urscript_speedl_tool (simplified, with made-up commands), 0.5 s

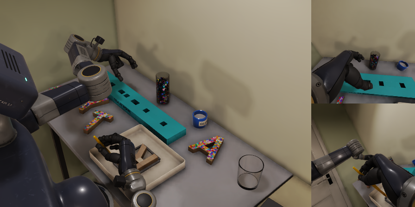R -180 715 773, -83 9 55, 43 -52 74, 4, tips 15 36 125, 20 55 126, 3 54 125, -12 51 122, -28 50 109. L -135 742 1227, 57 78 -25, -49 8 -87, 84, tips 15 2 124, 24 -96 126, 6 -97 125, -10 -40 66, -21 -39 59. Base. Camera 926, -1 59 80, 100 2 0

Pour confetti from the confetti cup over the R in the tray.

right: speedl(in_tool([0.000, 0.000, 0.001, 0.00, 0.00, 0.00]), a=5)
right: rq_move(255)
right: set_thumb([0.000, 0.000, 0.000])
right: set_index([0.000, 0.000, 0.000])
right: set_middle([0.000, 0.000, 0.000])
right: set_ring([0.000, 0.000, 0.000])
right: set_little([0.000, 0.000, 0.000])
left: speedl(in_tool([-0.029, -0.101, 0.094, 0.19, 0.63, -0.27]), a=5)
left: rq_move(33)
left: set_thumb([0.000, 0.000, 0.000])
left: set_index([0.000, 0.000, 0.000])
left: set_middle([0.000, 0.000, 0.000])
left: set_ring([0.000, 0.000, 0.000])
left: set_little([0.000, 0.000, 0.000])
set_base([0.000, 0.000, 0.000])
